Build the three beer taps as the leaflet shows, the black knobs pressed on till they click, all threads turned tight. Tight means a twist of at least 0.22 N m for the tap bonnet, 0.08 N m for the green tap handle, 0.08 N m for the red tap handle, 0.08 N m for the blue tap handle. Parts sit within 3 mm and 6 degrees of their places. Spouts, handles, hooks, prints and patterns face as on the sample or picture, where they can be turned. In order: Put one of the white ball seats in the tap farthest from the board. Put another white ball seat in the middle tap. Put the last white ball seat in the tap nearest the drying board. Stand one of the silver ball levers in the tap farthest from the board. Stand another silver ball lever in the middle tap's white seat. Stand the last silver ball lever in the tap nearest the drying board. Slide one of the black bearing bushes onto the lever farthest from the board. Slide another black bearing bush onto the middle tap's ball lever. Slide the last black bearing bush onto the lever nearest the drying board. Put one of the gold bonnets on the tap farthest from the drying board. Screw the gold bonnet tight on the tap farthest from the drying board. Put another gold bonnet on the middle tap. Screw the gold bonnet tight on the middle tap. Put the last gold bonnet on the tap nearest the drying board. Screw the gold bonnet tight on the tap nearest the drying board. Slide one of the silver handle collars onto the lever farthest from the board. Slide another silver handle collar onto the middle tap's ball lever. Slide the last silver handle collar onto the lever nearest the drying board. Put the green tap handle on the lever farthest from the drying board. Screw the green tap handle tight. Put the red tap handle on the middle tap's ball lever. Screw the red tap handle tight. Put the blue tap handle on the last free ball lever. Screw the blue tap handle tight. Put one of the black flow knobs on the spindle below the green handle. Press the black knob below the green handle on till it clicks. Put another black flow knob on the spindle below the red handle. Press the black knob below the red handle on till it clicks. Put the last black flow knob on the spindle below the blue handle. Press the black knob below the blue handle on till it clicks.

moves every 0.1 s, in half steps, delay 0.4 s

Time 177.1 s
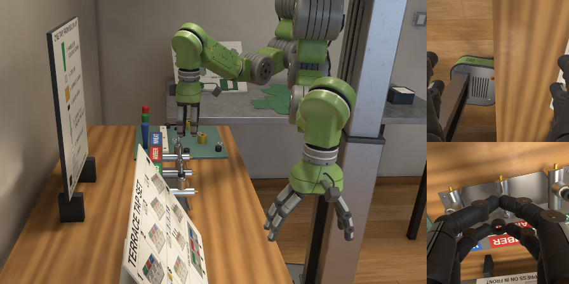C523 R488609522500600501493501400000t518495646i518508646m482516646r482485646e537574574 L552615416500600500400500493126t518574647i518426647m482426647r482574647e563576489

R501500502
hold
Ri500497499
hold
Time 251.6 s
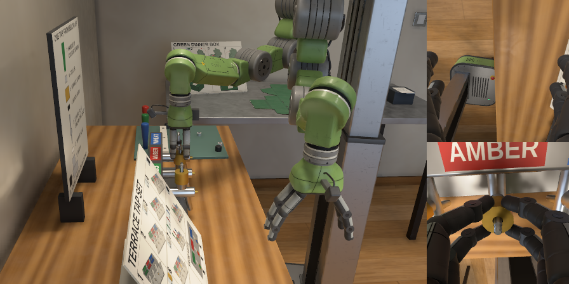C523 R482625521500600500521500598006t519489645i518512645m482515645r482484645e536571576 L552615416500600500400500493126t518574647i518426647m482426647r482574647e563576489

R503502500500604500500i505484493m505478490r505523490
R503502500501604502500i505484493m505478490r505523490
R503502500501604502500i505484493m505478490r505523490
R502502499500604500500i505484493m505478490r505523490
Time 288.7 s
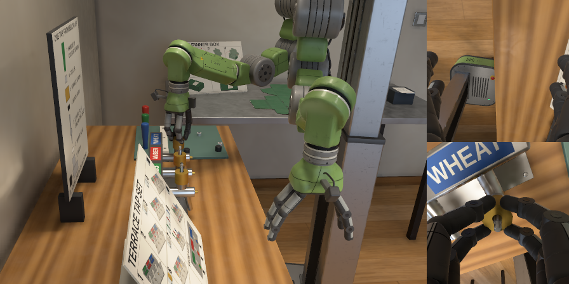C523 R480624549500600500558500581004t519491645i518510645m482514645r482484646e541580592 L552615417500600500400500493126t518574647i518426647m482426647r482574647e563576489

R500502500500606503500i502484492m502478490r502525488
R500502500501606502500i502484492m502478490r502525488
R500502500500606500500i502484492m502478490r502525488e498508497
R500502500500606500500i502484492m502478490r502525488e500500500
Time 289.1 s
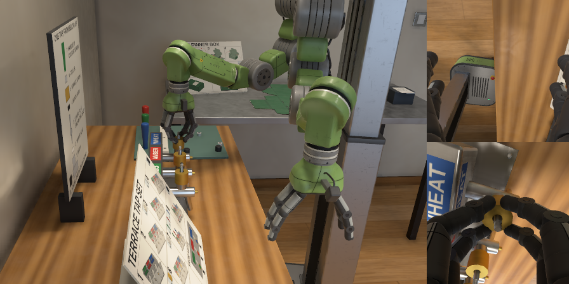C523 R480624549500600500599500514004t519491645i518511645m482514646r482484646e540583591 L552615417500600500400500493126t518574647i518426647m482426647r482574647e563576489

R500502500501606502500i502484492m502478490r502525488
R498502501501606502500i502484492m502478490r502525488e502502499 Le500502500
R498502501501606502500i502484492m502478490r502525488e499498498
R498502501501604502500i502484492m502478490r502525488
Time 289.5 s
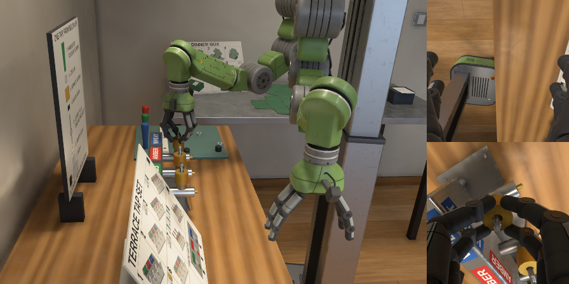C523 R480624549501600500585499447004t519491645i518511645m482514645r482484646e540585591 L552615416500600500400500493126t518574647i518426647m482426647r482574647e563576489

R498502501500606500500i502484492m502478490r502525488
R497500502500606500500i502484492m502478490r502525488
R498500504500606500500i502484493m502478490r502525488
R500500503501606502500i502484492m502478490r502525488
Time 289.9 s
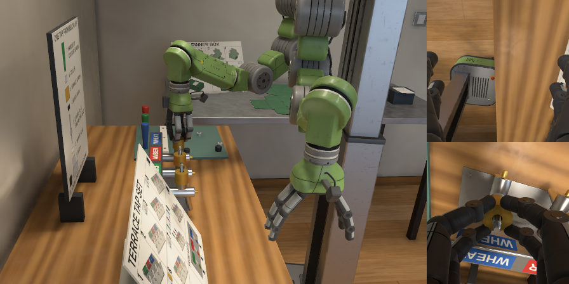C523 R480624548500600500512500401004t519491645i518510645m482514645r482484646e540586591 L552615416500600500400500493126t518574647i518426647m482426647r482574647e563576489

R500500503502606499500i502484492m502478490r502525488
R501500504502606499500i502484492m502478490r502525488
R501500504500604500500i502484492m502478490r502525488
R501500504500604500500i502484492m502478490r502525488
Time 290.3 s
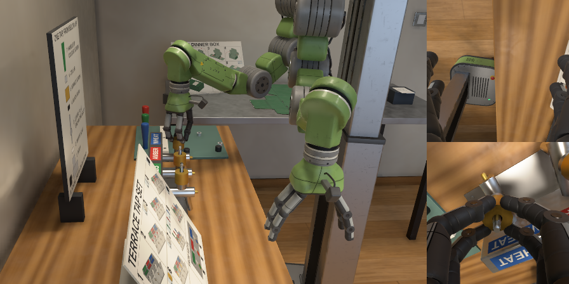C523 R480624548500600500445499416004t519491645i518510645m482514645r482484646e539589590 L552615416500600500400500493126t518574647i518426647m482426647r482574647e563576489

R501500504500598500500i502484492m502478490r502525487
R502500506500560500500i502484492m502478490r502525488
R504500505500522500500i502484492m502478490r502525487
Ri502484492m502478490r502525488e504474505
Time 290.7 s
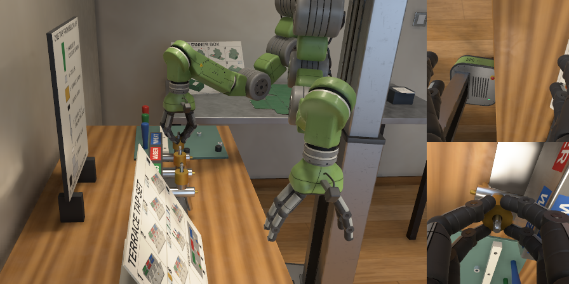C523 R480624548500600500400500490004t519491645i518510645m482514645r482484646e539590590 L552615416500600500400500493126t518574647i518426647m482426647r482574647e563576489

Ri502484492m502478490r502525487
Rt499507497i502488495m502483493r502519492
Rt500502499i501496498m501494498r501507498
R504500505499496498500t500499500i500501500m500501500r500499500
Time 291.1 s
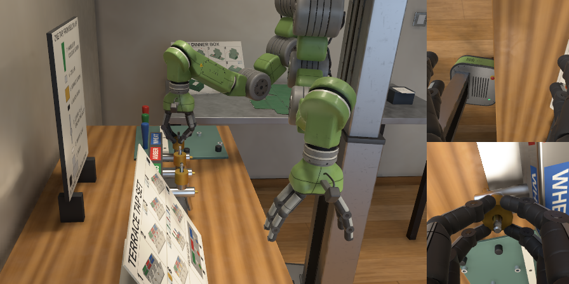C523 R480624548499600500400499509004t519491645i518511645m482514646r482484646e539590590 L552615416500600500400500493126t518574647i518426647m482426647r482574647e563576489

Rt500498500i500501500m500501500r500499500
Rt499498500i500501500m500502500r500498500
R501498504t499497500i500502500m500502500r500498500
R501498504500490500500t499492501i500507500m500505500r500494500
R502498506500454500500t499489501i500510500m500507500r500493500
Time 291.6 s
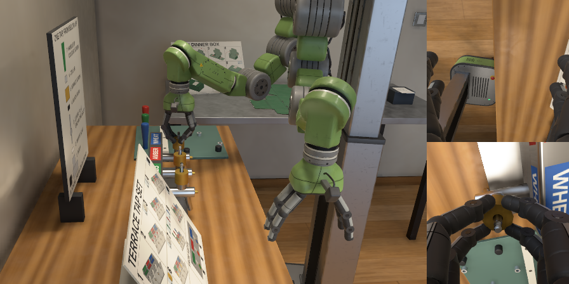C523 R480624548500600500400500508007t520490645i518513646m482516646r482482646e539590590 L552615416500600500400500493126t518574647i518426647m482426647r482574647e563576489

R504500505500416500500t500489501i500510500m500507500
R502500503500400500500t500491500m500503500r500498500
R501498502500396500500t500498500i500501500m500499500r500502500
R503498500500398500500t500502500r500503500
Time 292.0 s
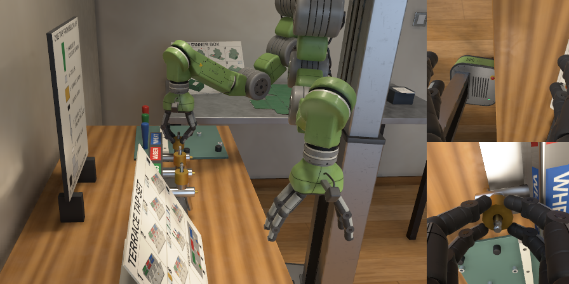C523 R480624549500600500401500484023t518480646i518520646m482522646r482477646e539589590 L552615416500600500400500493126t518574647i518426647m482426647r482574647e563576489

R503498500500398500500
R501500502500398500500
R501498502498398501500
R502498503498398501500
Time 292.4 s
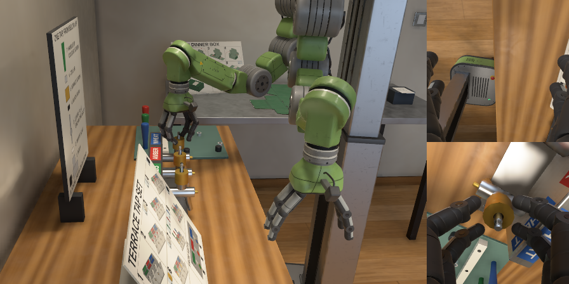C523 R480624549500600500433500425031t518476646i518523646m482523646r482477646e539587590 L552615416500600500400500493126t518574647i518426647m482426647r482574647e563576489

R502498503500398500500
R501500502500398500500
R503498500500396500500
R501498502500398500500
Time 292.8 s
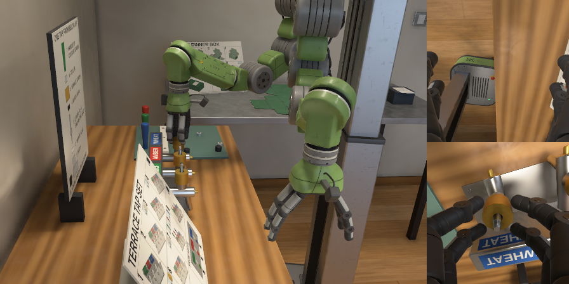C523 R480624548500600500505500400028t519478646i518522646m482522646r482478646e540584591 L552615416500600500400500493126t518574647i518426647m482426647r482574647e563576489

R501500502500398500500
R502500503498398501500
R504498502498398501500
R501498502500398500500
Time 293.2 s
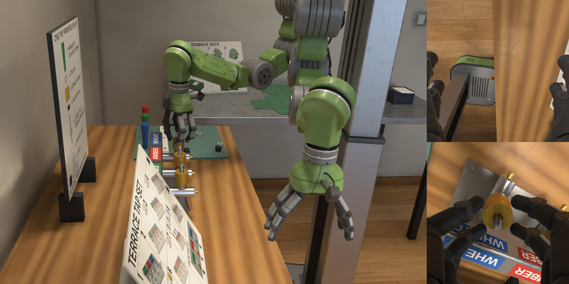C523 R480624548501600500580500441028t519478646i518522646m482522646r482478646e541580591 L552615416500600500400500493126t518574647i518426647m482426647r482574647e563576489

R501498502500396500500
R501498502500398500500
R502500503498398501500
R504498502498398501500
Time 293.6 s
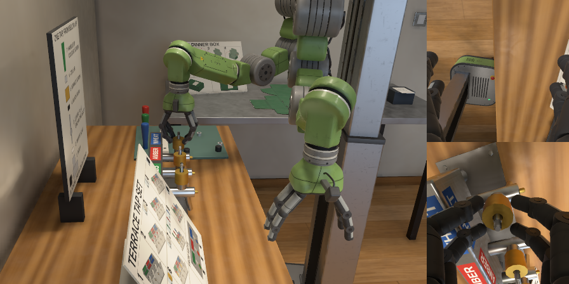C523 R480624548501600500599499515028t519478646i518522646m482522646r482478646e541577592 L552615416500600500400500493126t518574647i518426647m482426647r482574647e563576489

R504498502500398500500
R501498502500398500500
R501500502498396501500
R501500502498396501500
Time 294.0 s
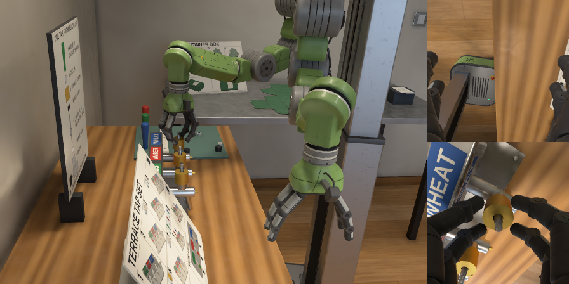C523 R480624549500600500567500574028t519478646i518522646m482522646r482478646e542574592 L552615416500600500400500493126t518574647i518426647m482426647r482574647e563576489

R501498502500398500500
R502500503500398500500
R502502503500406500500
R502500503500442500500e500482500 Le499502498
